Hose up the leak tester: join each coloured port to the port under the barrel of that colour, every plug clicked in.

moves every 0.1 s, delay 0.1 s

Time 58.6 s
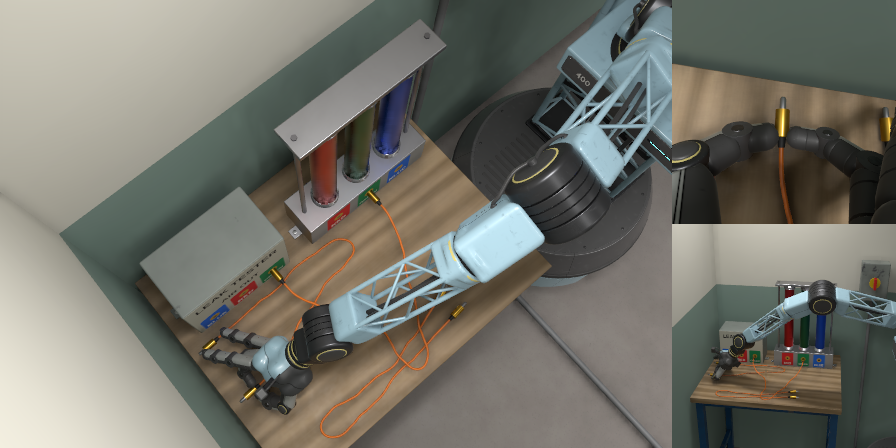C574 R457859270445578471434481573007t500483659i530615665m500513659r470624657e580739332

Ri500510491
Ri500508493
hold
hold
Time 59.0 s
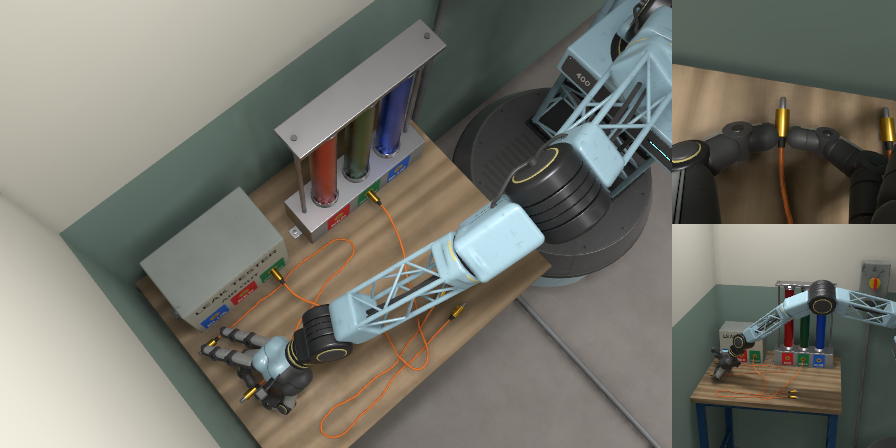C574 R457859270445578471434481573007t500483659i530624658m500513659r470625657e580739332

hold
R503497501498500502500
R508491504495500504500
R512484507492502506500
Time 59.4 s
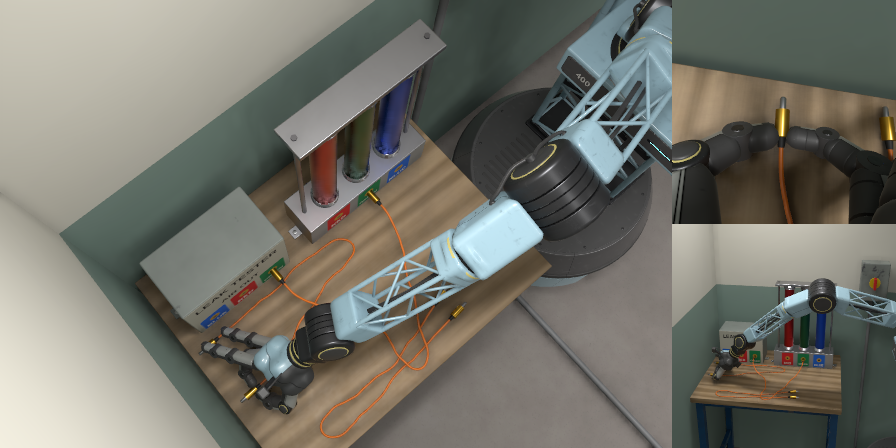C574 R459858271443576468435482573007t500482659i530626656m500513660r470625657e577734336

R515481507491504507500e478464540
R518479506491507507500
R520478506491510506500
R519481507492514505500e512480501
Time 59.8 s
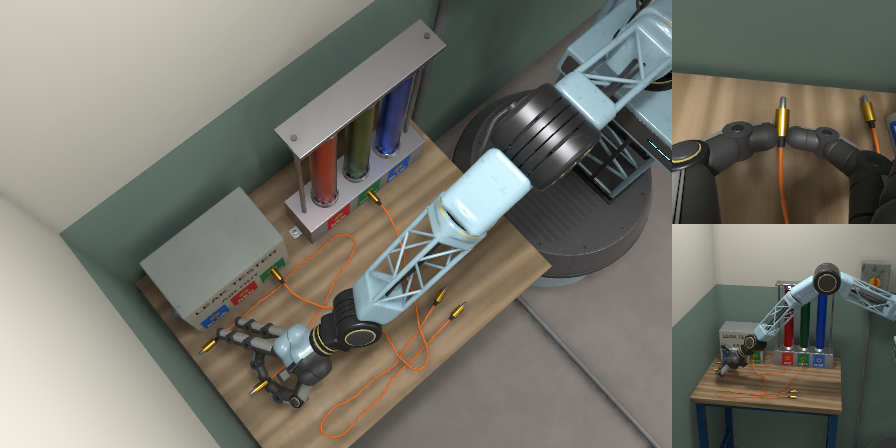C574 R466849274432565465444485582007t500482659i530626656m500513660r470625657e572720348

R517487506494516503500e522488486
R514492505497517501500e530495475
R510493505499517500500e529499475
R508493504499517499500e519501483
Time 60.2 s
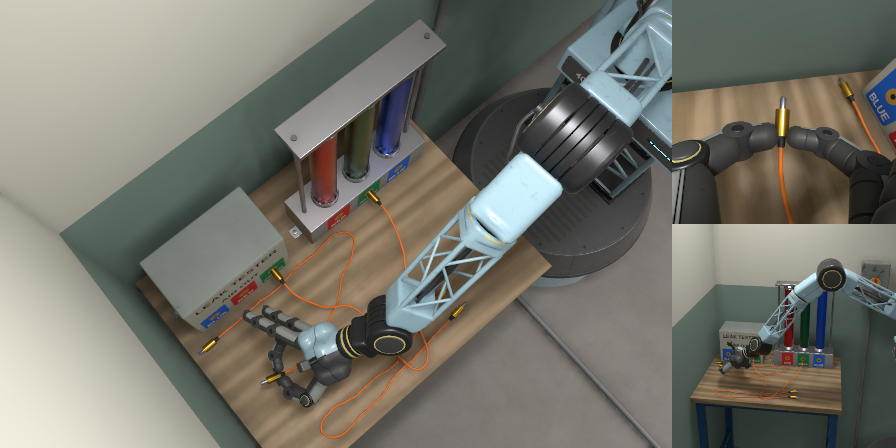C574 R472845277424561478465490593007t500482659i530626656m500513660r470625657e582716341

R507495505499518499500e506502494
R507497506500519498500e497504500
R505498506500519497500
R503498507499518497500
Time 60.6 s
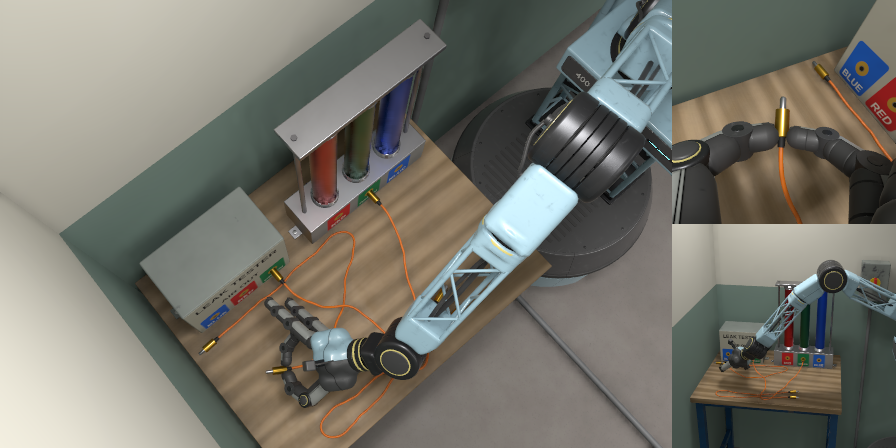C574 R475843280422563498491492599007t500482659i530626656m500513660r470625657e583717340

R500499509498518498500
R499500510498518498500
R498502511499518497500
R497502512498518497500
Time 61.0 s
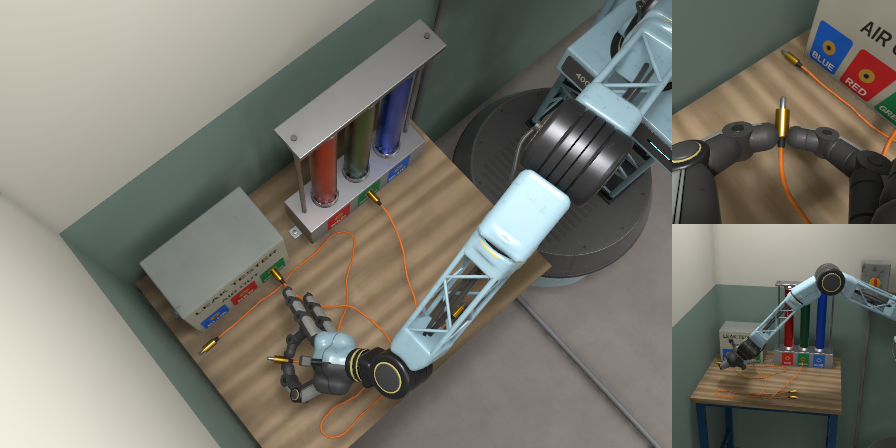C574 R475843284427566517517494598007t500482659i530626656m500513660r470625657e580721340

R494502514498518497500
R492503515498518497500
R490504516497518498500
R490506517497518498500
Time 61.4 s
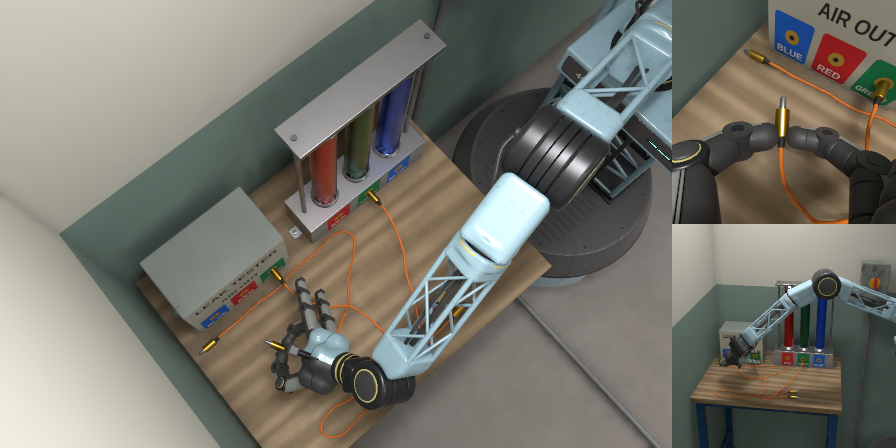C574 R472844291436570532542497591007t500482659i530626656m500513660r470625657e574728341

R489506519497518497500
R488506519497518497500
R486506521496517498500
R486507520496516498500
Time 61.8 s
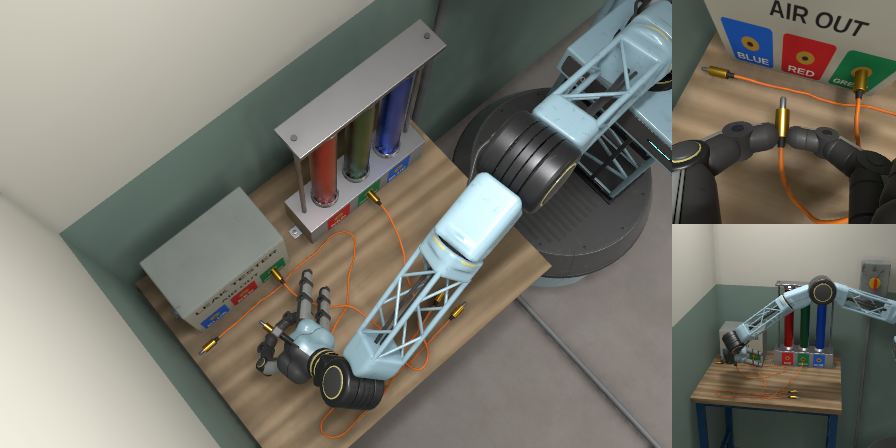C574 R467847299449574544564499576007t500482659i530626656m500513660r470625657e567737344

R486507520497513497500
R487506516497510498500
R490505513498507499500
R493502508499504499500
